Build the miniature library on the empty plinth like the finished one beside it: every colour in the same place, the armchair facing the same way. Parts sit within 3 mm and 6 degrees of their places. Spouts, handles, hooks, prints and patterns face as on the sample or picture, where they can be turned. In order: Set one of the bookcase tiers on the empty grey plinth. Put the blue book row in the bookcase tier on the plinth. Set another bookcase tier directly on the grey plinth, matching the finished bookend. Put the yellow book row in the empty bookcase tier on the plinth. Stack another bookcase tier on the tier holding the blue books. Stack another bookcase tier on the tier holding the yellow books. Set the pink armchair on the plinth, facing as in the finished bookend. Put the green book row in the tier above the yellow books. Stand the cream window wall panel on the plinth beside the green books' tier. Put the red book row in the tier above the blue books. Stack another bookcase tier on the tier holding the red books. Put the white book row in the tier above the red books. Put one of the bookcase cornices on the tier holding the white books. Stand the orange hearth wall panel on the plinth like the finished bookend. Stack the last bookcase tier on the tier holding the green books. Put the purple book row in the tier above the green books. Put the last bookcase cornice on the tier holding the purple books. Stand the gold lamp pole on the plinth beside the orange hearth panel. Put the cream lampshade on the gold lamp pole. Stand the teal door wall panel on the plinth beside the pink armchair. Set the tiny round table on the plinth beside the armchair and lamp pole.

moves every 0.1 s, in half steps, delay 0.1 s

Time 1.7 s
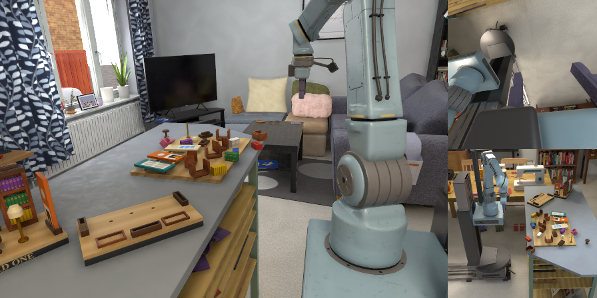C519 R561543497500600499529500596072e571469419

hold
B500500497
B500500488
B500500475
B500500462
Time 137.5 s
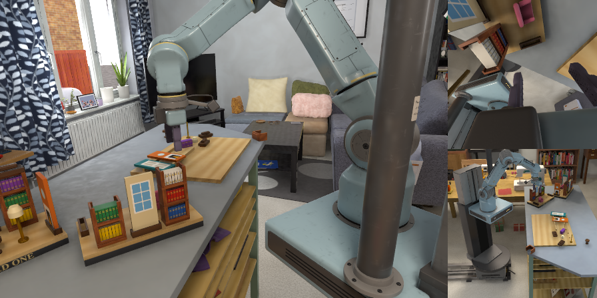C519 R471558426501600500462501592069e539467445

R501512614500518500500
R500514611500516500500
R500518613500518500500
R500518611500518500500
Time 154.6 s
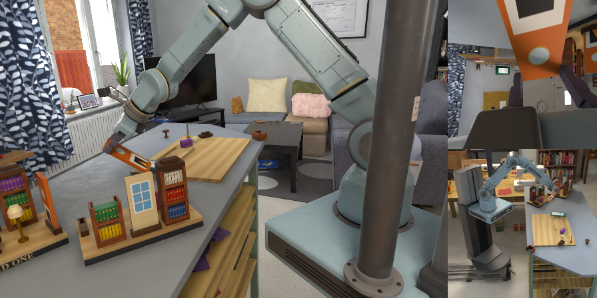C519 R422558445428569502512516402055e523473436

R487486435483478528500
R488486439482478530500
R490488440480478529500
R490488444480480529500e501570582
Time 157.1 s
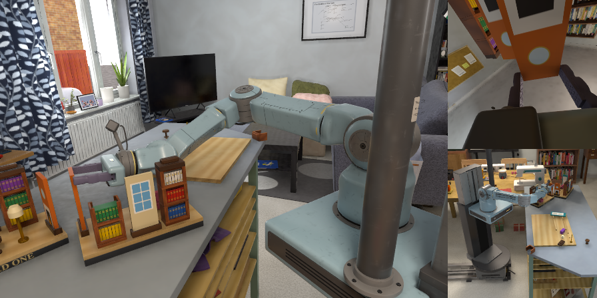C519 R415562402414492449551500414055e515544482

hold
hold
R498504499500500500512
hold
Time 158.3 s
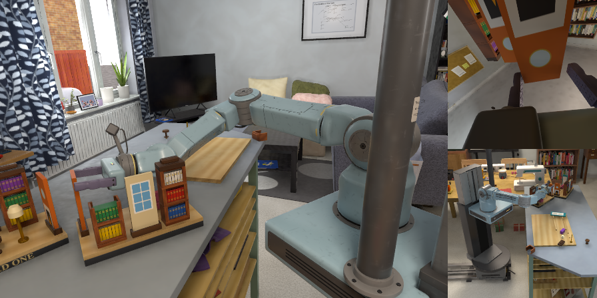C519 R415563402414492449551500414067e515545482

R505482512
R515468513502500501504
R525458521506500500500
R532458531511500499500e540430519
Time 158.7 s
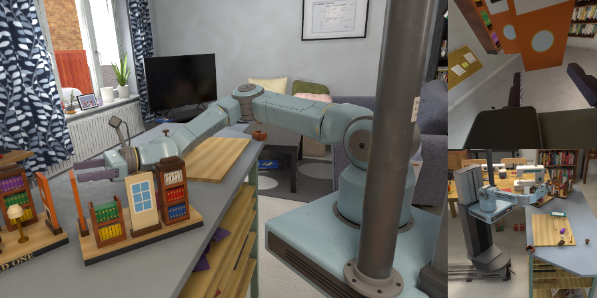C519 R418557406414493449551502414071e519539484

R537468541521502498500
R540484546532502498500
R539494550537502497500
R539498555539500496500
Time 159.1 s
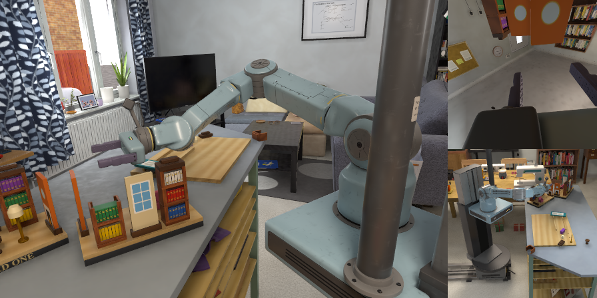C519 R425553414414503450550517415071e527525487

R540500553539500496500
R540500553539498498500
R539502555539496496500e554440496
R539504555539496496500
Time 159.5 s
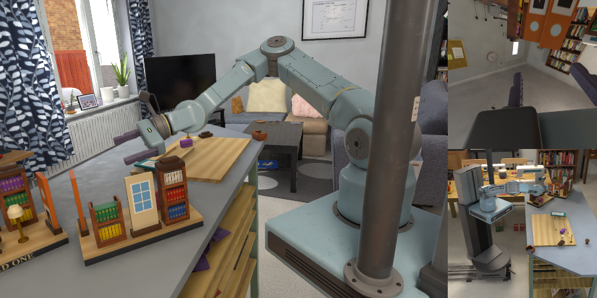C519 R435553427415522452552542426071e543506487

R540506553539496498500
R541506555537494497500
R542504558537492497500
R542506558537490497500
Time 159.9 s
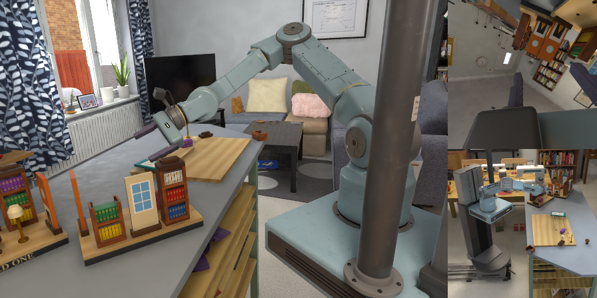C519 R443554438417535456556558441071e551501488

R541508555537490497500
R542508558537490495500
R545506556537488495500e561546532
R544508560537486497500e558548529
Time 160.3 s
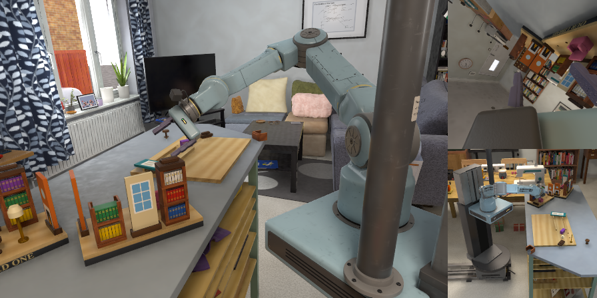C519 R453556450422549462561570464071e565505493

R544510560535484496500
R545510556535484496500
R546510559534482498500
R548510561534480498500
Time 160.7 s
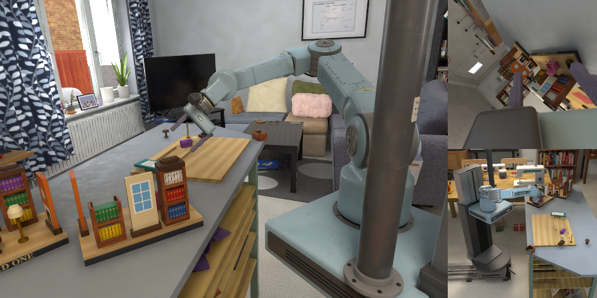C519 R464558465428561468566575495071e579514498

R549512564532480498500e546520506
R549512564532480498500e545516504
R550512562532478498500e544512501
R550512562532476498500e544510499
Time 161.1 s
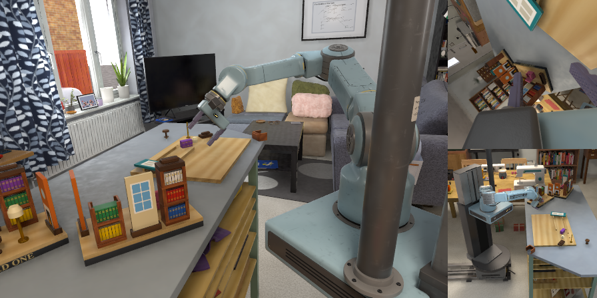C519 R475560478433569473565572523071e590518499

R551512564532476500500e542514499
R550512566529476501500
R552514567529474501500
R552514567527474500500
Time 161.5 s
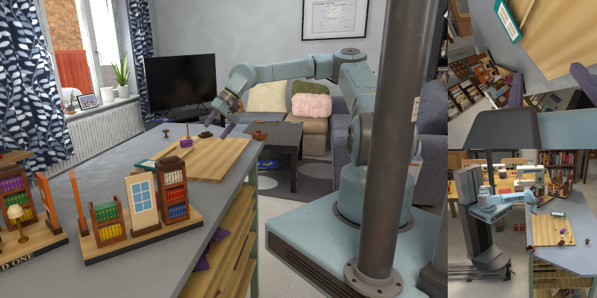C519 R486563493438575477558564551071e599521499

R552514567527472500500e536522499
R553514570527472502500
R555516572527470502500
R555516570524470503500
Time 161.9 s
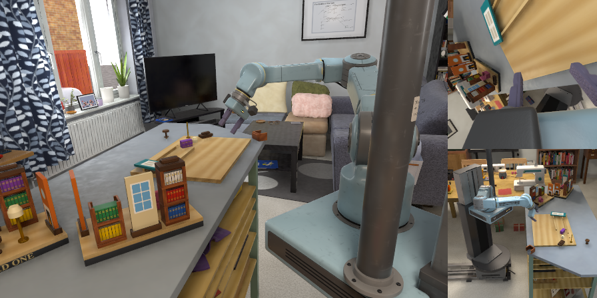C519 R497566506441578479546554570071e605524499

R555516572524468503500
R557516573523468505500e526526498
R555516570523468507500e523530499
R557516573523468507500e519528500
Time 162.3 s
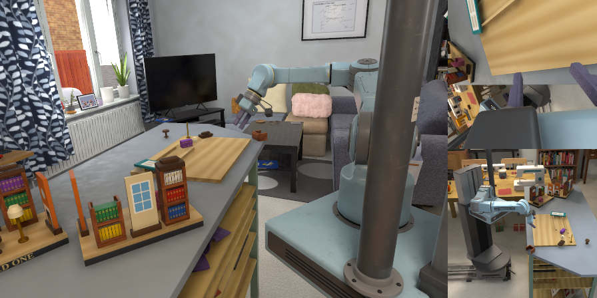C519 R509569521443580479525541588071e611528498

R555516572521470507500
R555518572520468509500
R556520575520468509500
R556520575520468510500
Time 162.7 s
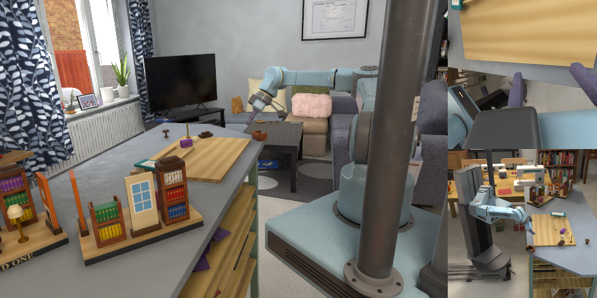C519 R523573539444580478499526597071e613535498

R555520572520466510500e487526508
R555522572520466510500e481526508
R555524572519468512500e470526514
R553526571519470512500
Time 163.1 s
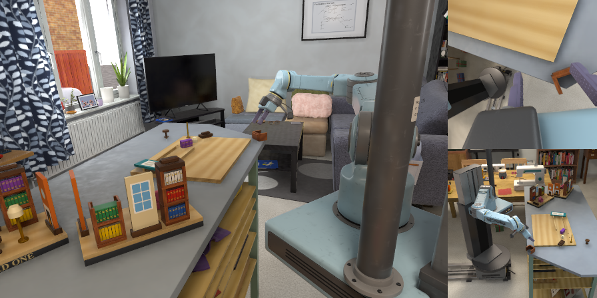C519 R533577553443578475476513596071e611539500

R546532565516474509500
R535534553512480508500
R521534534509488505500
R508532515
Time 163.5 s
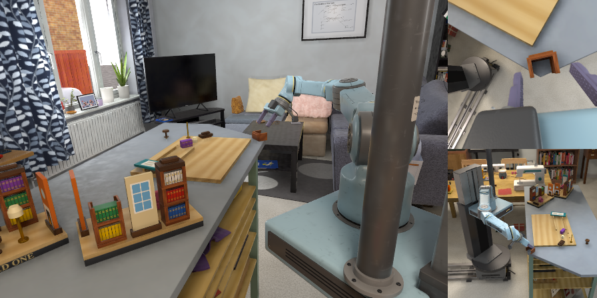C519 R543584566441576473459501591071e601543503

R499518502
hold
hold
hold
R497510501
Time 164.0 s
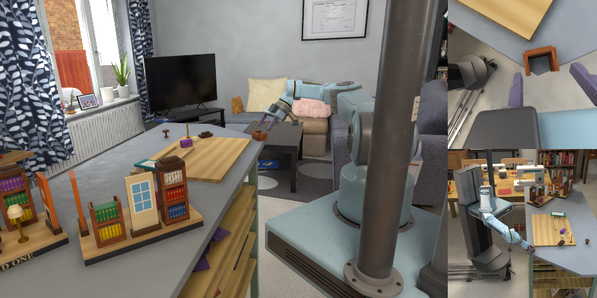C519 R543587567442577473458500591071e599546503

R494518500501500498500
R492528499
R492530498
R495524496
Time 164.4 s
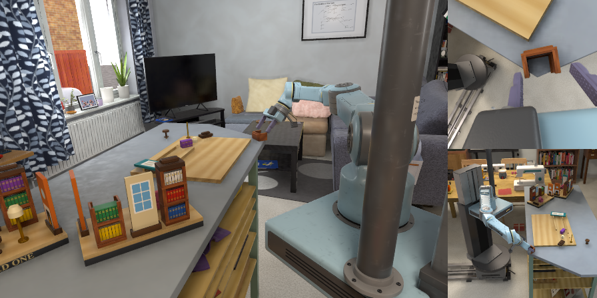C519 R541592567442577473458500591071e598548504

R496516499500500500484
R497508501
R497504503
R499500504
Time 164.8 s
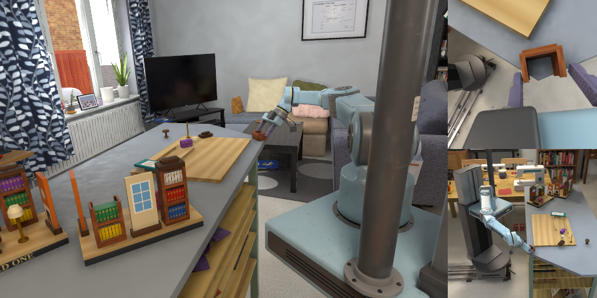C519 R541595566442577473458500591064e598550504

hold
hold
R500500500500500500496
hold
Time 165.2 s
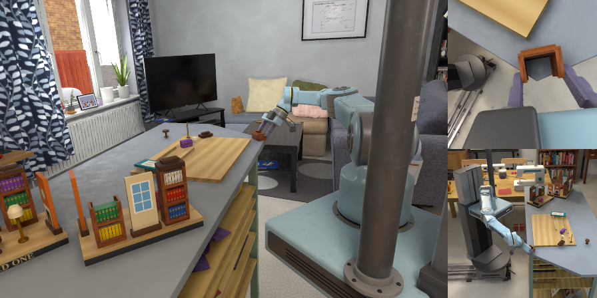C519 R540595567442577473458500591057e596550504

hold
R500480500
R501458498
R497434491e514464496
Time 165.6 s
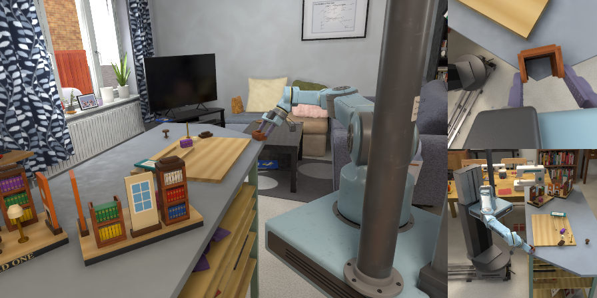C519 R540592567442577473458500591057e597547504

R490420480502500501500e527458494
R481414467508496501500e542450486
R473416452516492503500e556452482
R466424437522488503500
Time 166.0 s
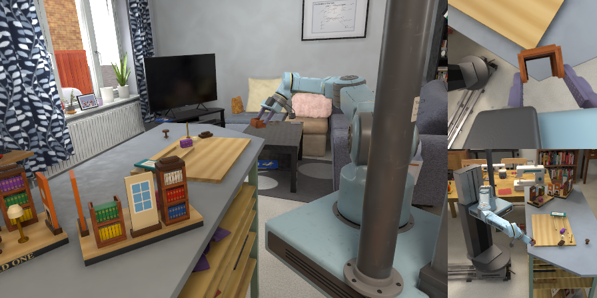C519 R538577563443578475457498590057e602540502

R460430428528484503500
R457442423528482503500
R455448416529482501500e539464477
R452454413529484501500e529468480
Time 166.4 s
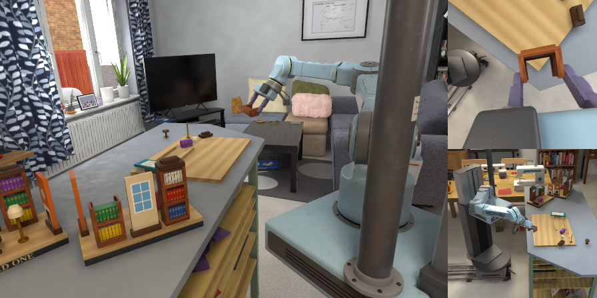C519 R529561546444582486447478582057e616528496

R450458413531482501500e520468483
R453464411530482499500e511464485
R453468411528482496500e502460486
R451470411528482496500e494456487
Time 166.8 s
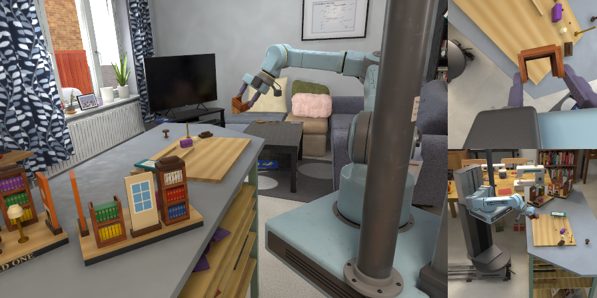C519 R518552526446584498437461567057e618520492

R451474411528482496500e485452489
R450476406528482496500e476448488
R449478408528484496500e468446488
R449478408529482495500e459440485
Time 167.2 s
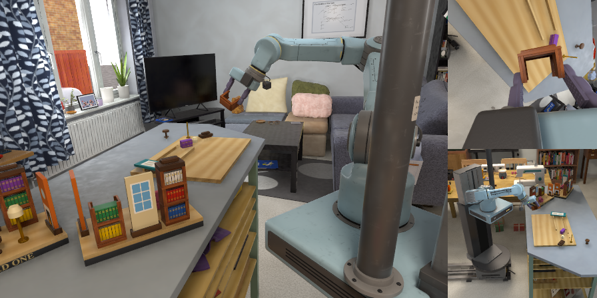C519 R509547509447585508429451550057e615511491

R451480409527482494500e450438484
R450484406527482494500e443436482
R450484406528482492500e432434476
R449486404528484492500e423434471
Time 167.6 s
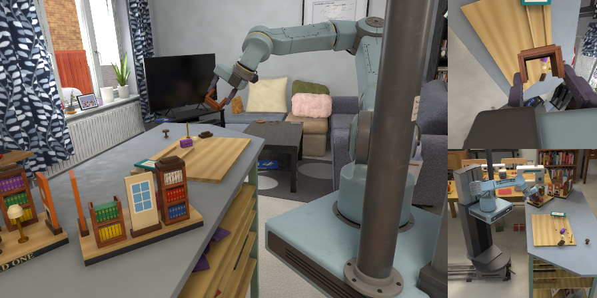C519 R497543487450584520420446526057e601494486

R450488406528484492500e417434465
R450490406528482490500e410434459
R451490405527482488500e404436451
R449492404527484488500e401440441
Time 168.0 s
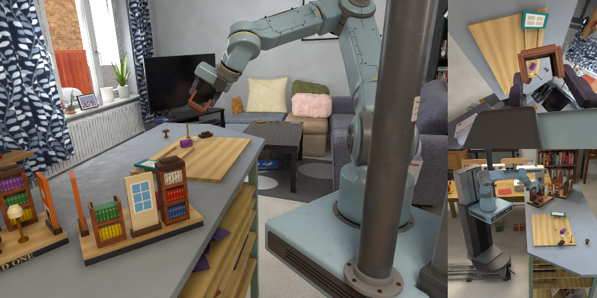C519 R486540466452582532414449504057e582480477

R451494405526484490500e400446432
R452496407526484490500e403452429
R452496407527484488500e401458422
R453498411525486487500e407470422
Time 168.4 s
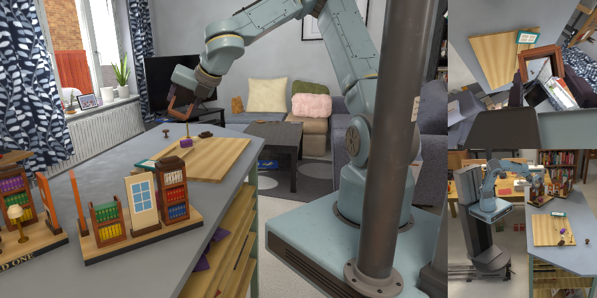C519 R476539448455579542411456486057e565471465

R454498414523486486500e409484429
R457502417523486486500e413496439
R458504420523486488500e418500436
R460504422521488488500e421502431
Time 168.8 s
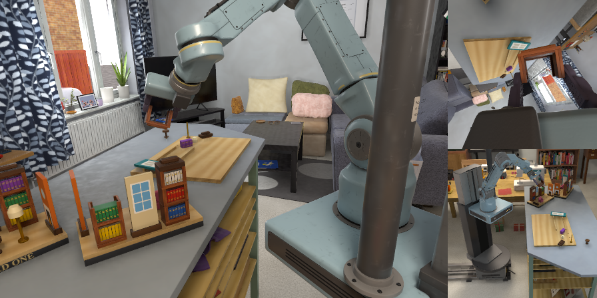C519 R465539427458574552410472468057e541467446

R458506420521488486500e422508429
R458510420521488486500e423516427
R458514420521488486500e425522426
R458518420521488486500e426526422
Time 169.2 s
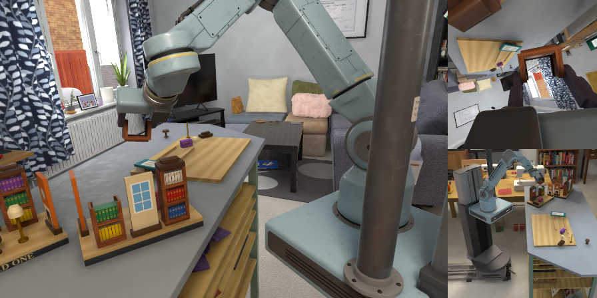C519 R456541410461569561411487457057e524470430

R460528420519490487500e428534424
R460542420514492490500e427544426
R466554435508494494500e435548441
R478566457e445548462
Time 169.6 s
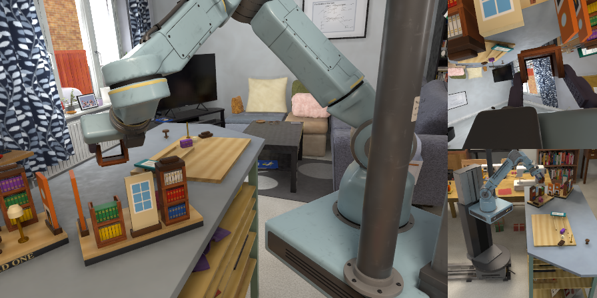C519 R447549393463565567413501450057e508479415

R490562478e461540483
R496546492500500500500e473530493
R501528498
R500512500
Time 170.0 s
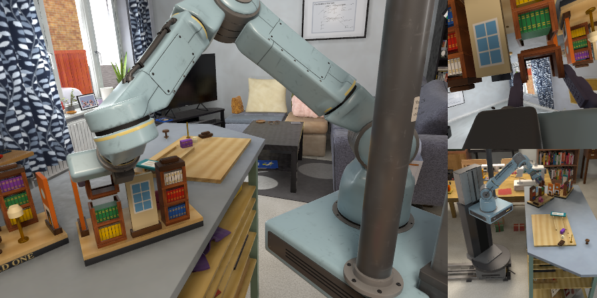C519 R445559389463564567414502450057e503485413

R500502500
hold
hold
R500502500
R498506499502502501500
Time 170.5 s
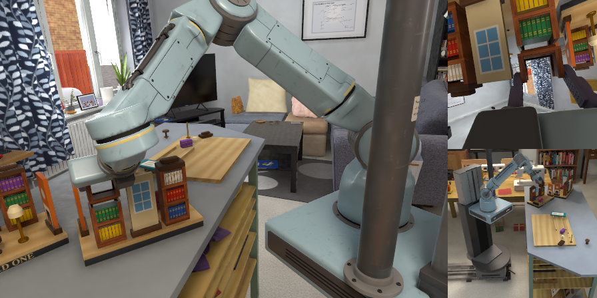C519 R445561389463564567414502450057e502486413

R498508499
R500510500
R500510500
R500510500
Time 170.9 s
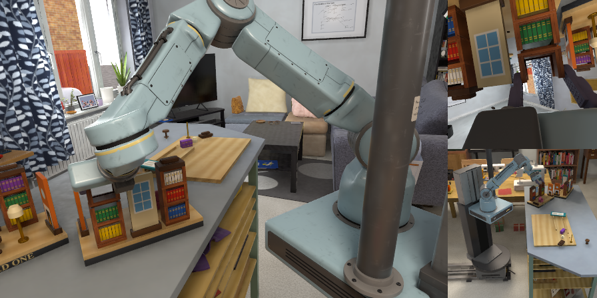C519 R445563389463564568413503450057e501487412

R500506500
hold
hold
R500504500500500500510
hold
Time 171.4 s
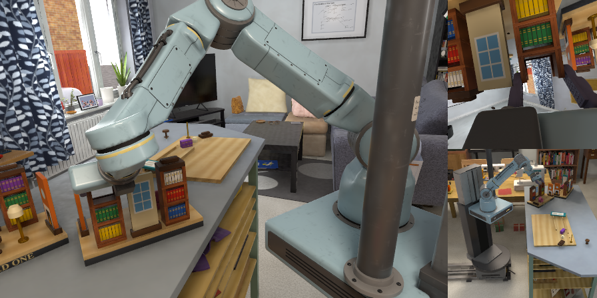C519 R444564389463564568413502450057e501487412

hold
R499498502
hold
hold
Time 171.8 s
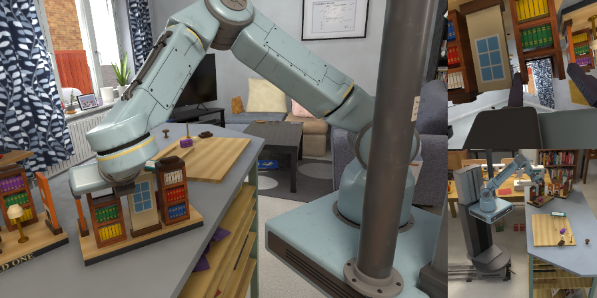C519 R444564389463564568413502450067e500487412

hold
R502500501
R504496499
R506480495
R506466494
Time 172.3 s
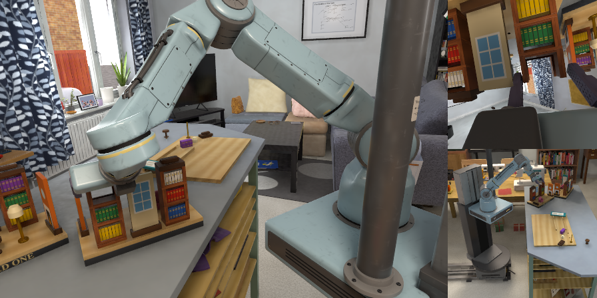C519 R445563389463564568413502450067e501487412

R506460502497502501500
R505464518495504503470e522480524
R506474546488508505500e526482550
R509484572482512509500e531484575
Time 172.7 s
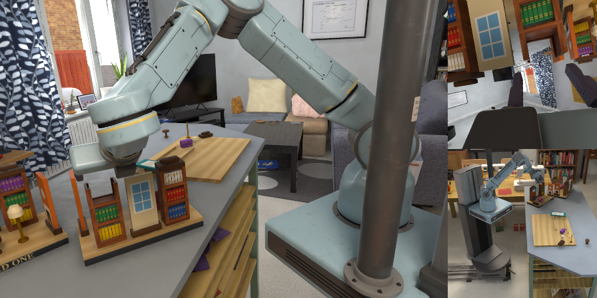C519 R446555393464566566412498453053e507481417

R508494593477516512500e535488593
R508502601475518513500e540494599
R508506606473520512500e544500600
R509508610474522510500e547508601
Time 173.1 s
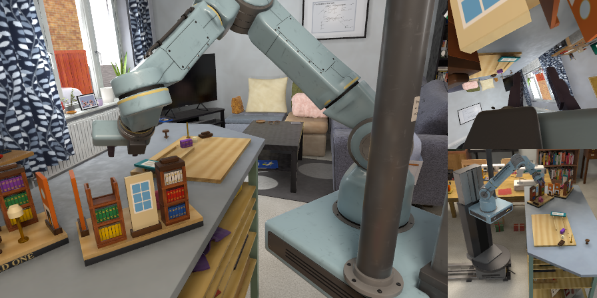C519 R448554411465573559408484465037e513480432

R508512607474522510500e549514597
R507514603474520510500e549518591
R508514607474522509500e551522590
R508514606474522509500e551528583
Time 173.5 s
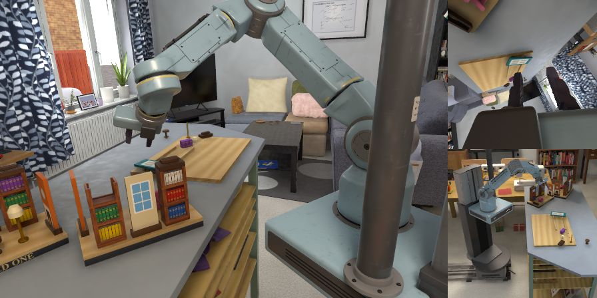C519 R450557435468581549405472484037e523482453

R509516604477522507500e551532577
R510516606477524507500e550536573
R508518606475524507500e548540568
R507518603477524505500e546540561
